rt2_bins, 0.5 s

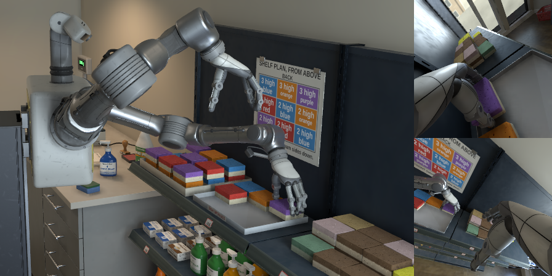R 465 -314 417, 0 0 -100, 100 0 0, 104, tips 9 -10 133, 25 112 135, 7 113 135, -11 113 131. L 724 -122 44, 2 -3 -100, -19 98 -4, 93, tips 10 4 134, 25 -107 136, 7 -104 135, -11 -106 132. Base. Camera -84 -1800 733, 30 92 -25, 95 -30 3

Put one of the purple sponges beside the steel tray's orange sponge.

0 128 128 128 128 128 128 0 128 128 128 128 128 128 128 128 128 128 128 128 129 126 123 128 128 128 17 128 130 128 128 126 128 128 126 128 128 127 128 128 128 128
